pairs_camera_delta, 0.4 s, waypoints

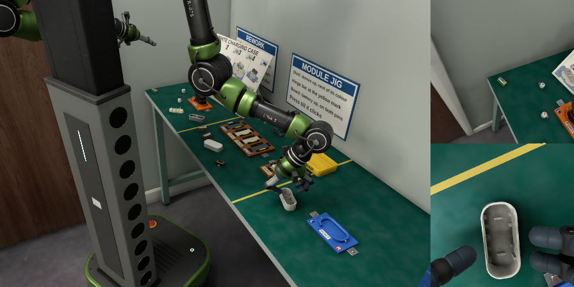R 229 151 1056, 10 70 71, 98 -18 4, 43, tips 0 -30 130, 12 30 131, -12 30 131. L -333 -420 1411, 2 3 100, 100 2 -2, 126, tips 0 75 145, 12 -74 147, -12 -74 147. Base. Camera 1551, 1 -83 -55

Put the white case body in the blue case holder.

R: position x=+1 y=+2 z=+2 rotation rx=+0.7 ry=-0.7 rz=+1.1 grip=+4 thumb thumb_x=+0 thumb_y=-3 thumb_z=+0 index index_x=+0 index_y=+1 index_z=+0 middle middle_x=+0 middle_y=+1 middle_z=+0 | L: position x=-1 y=+0 z=+0 | base forward=+0 left=+0 turn_left=+0.0
